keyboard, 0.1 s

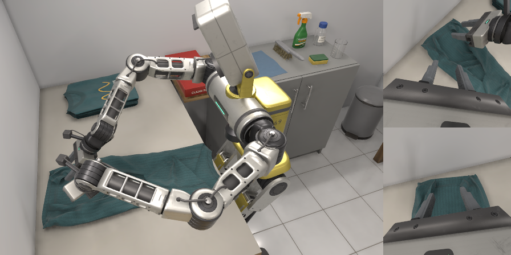R -450 849 695, -68 69 -24, -34 0 94, 61. L -341 758 552, -43 81 40, 67 0 74, 44. Base. Camera 1748, -1 68 73, 100 1 0

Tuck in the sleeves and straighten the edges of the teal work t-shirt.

R> a4 f8 s3 e1 j1 x9
